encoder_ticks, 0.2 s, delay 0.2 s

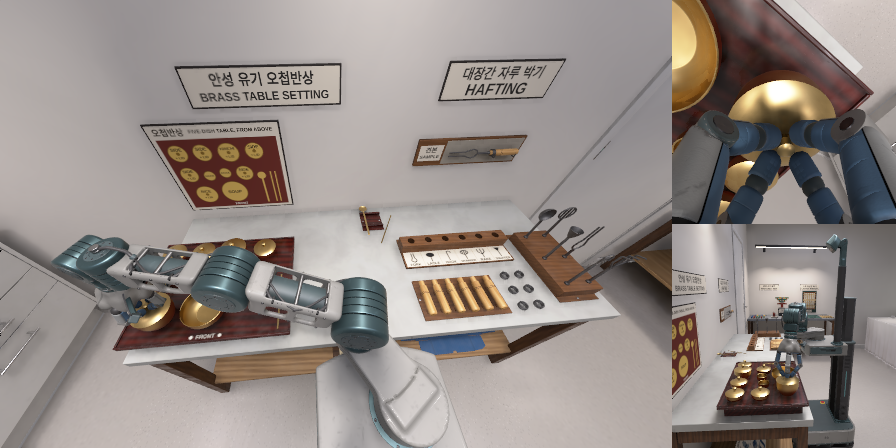R joints -32 -46 62 34 8 71 -12, 341 669 162, 9 22 -97, 12 97 23, 17, tips 0 -17 155, 20 0 157, 0 20 157, -17 0 157. Torso joints 586. Base. Camera 20 156 778, 69 -6 -72, -9 -100 0
1681,1521,2753,2432,2143,2853,1911,17,0,-17,155,20,0,157,0,20,157,-17,0,157,586,0,0,2048

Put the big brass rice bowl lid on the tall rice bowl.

1681,1521,2754,2432,2143,2853,1911,32,0,-29,159,23,0,158,0,23,158,-24,0,158,585,0,0,2048
